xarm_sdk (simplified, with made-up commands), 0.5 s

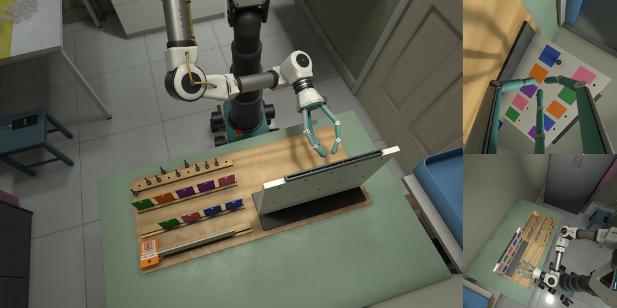R 514 162 130, 94 15 -30, 29 7 95, 23, tips 0 -18 199, 16 9 200, -15 9 200. Base. Camera 851 -149 889, -44 3 -90, 13 99 -4
arm.set_servo_cartesian([513.5, 161.9, 130.0, 107.5, 1.4, 99.3])
arm.set_gripper_position(114)
arm.move_thumb(0.0, -18.0, 199.5)
arm.move_index(15.8, 9.0, 199.7)
arm.move_middle(-15.5, 9.5, 199.5)
base.move(0.0, 0.0, 0.0)

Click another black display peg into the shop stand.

arm.set_servo_cartesian([492.4, 43.4, 127.1, 131.6, 2.2, 102.3])
arm.move_thumb(0.0, -17.5, 199.0)
arm.move_index(15.3, 8.2, 199.0)
arm.move_middle(-15.3, 8.8, 199.2)
